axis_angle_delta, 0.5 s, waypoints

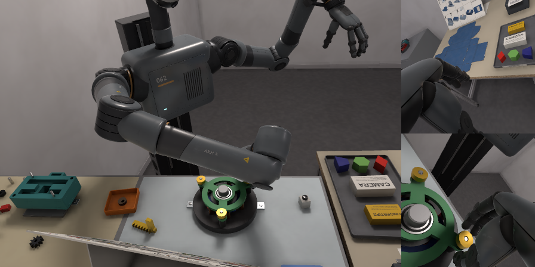R 489 -8 78, 1 2 -100, -96 26 -1, 36, tips 17 20 124, 26 73 125, 6 73 125, -13 40 66. L 371 504 281, 0 0 -100, -100 0 0, 96, tips 17 13 122, 29 -106 123, 6 -107 125, -18 -107 121. Base. Camera 935 -371 663, -72 37 -58, 53 84 -12

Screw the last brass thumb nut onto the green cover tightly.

right position: -0.2 0.1 0.0; rotation: -0.02 -0.02 1.00 60.5; thumb: 0.0 0.0 0.0; index: 0.0 0.0 0.0; middle: 0.0 0.0 0.0; ring: 0.0 0.0 0.0
left position: 0.0 0.0 0.0; rotation: -0.96 -0.26 -0.13 0.1
base: 0.0 0.0 0.0
